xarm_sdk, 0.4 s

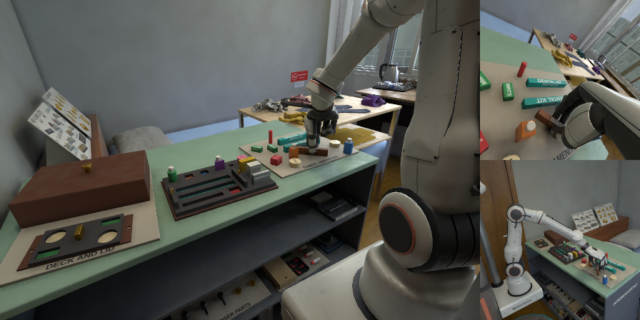R 580 -236 40, 3 -4 -100, 72 -69 5, 11, tips 21 50 176, 33 82 178, 9 82 178, -14 57 87, -30 57 78. Base. Camera -72 372 419, 81 -38 -44, -44 -90 -5
arm.set_servo_cartesian([580.3, -235.8, 39.8, 177.2, 0.3, 46.0])
arm.set_gripper_position(69)
arm.move_thumb(21.3, 49.9, 176.4)
arm.move_index(33.2, 82.3, 177.7)
arm.move_middle(9.0, 82.0, 177.9)
arm.move_ring(-13.9, 57.3, 86.6)
arm.move_little(-29.8, 56.8, 78.1)
base.move(0.0, 0.0, 0.0)

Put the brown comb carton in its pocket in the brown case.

arm.set_servo_cartesian([579.0, -228.6, 88.5, 177.4, 0.4, 46.5])
arm.set_gripper_position(0)
arm.move_thumb(22.2, 60.9, 173.1)
arm.move_index(32.3, 76.9, 175.8)
arm.move_middle(8.7, 76.4, 175.8)
arm.move_ring(-13.8, 59.0, 80.3)
arm.move_little(-30.4, 58.7, 73.3)
base.move(0.0, 0.1, 0.0)
